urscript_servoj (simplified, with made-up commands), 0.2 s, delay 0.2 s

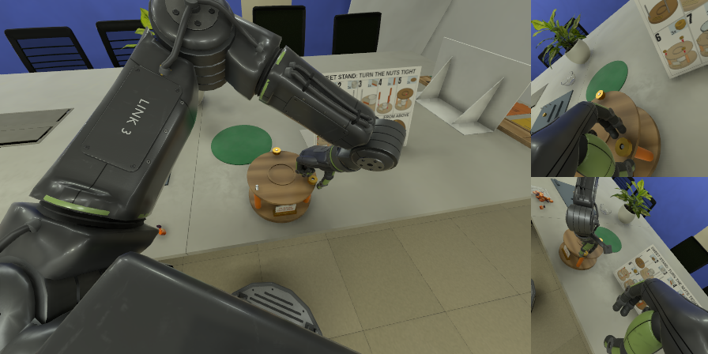R joints 130 67 -97 90 -54 89 152, 423 -319 345, -2 -2 -100, 51 86 -3, 36, tips 15 21 125, 23 72 125, 6 73 125, -10 40 66, -22 39 60. L joints 118 0 -114 100 94 -94 143, 429 7 132, -2 1 -100, -63 -78 1, 38, tips 15 -20 124, 24 -73 125, 6 -73 125, -10 -40 66, -22 -39 59. Torso joints 298. Base. Head 20 50. Camera 94 24 511, 60 22 -77, 34 -94 0
right: servoj([2.2675, 1.1713, -1.6951, 1.5629, -0.9501, 1.5555, 2.6447])
right: rq_move(159)
right: set_thumb([0.015, 0.021, 0.125])
right: set_index([0.023, 0.072, 0.125])
right: set_middle([0.006, 0.073, 0.125])
right: set_ring([-0.010, 0.040, 0.066])
right: set_little([-0.022, 0.039, 0.060])
left: servoj([2.0580, 0.0079, -1.9890, 1.7453, 1.6324, -1.6348, 2.4925])
left: rq_move(155)
left: set_thumb([0.015, -0.020, 0.124])
left: set_index([0.024, -0.073, 0.125])
left: set_middle([0.006, -0.073, 0.125])
left: set_ring([-0.010, -0.040, 0.066])
left: set_little([-0.022, -0.039, 0.059])
set_torso([0.298])
set_base([0.000, 0.000, 0.0000])
set_head([0.3507, 0.8791])

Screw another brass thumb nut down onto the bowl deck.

right: servoj([2.2671, 1.1715, -1.6952, 1.5620, -0.9500, 1.5557, 2.6436])
right: set_ring([-0.010, 0.040, 0.065])
right: set_little([-0.021, 0.039, 0.060])
left: servoj([2.0580, 0.0075, -1.9893, 1.7474, 1.6293, -1.6317, 2.4856])
left: rq_move(169)
left: set_thumb([0.015, -0.025, 0.124])
left: set_index([0.024, -0.069, 0.126])
left: set_middle([0.006, -0.068, 0.125])
left: set_little([-0.021, -0.039, 0.059])
set_base([0.000, 0.000, -0.0001])
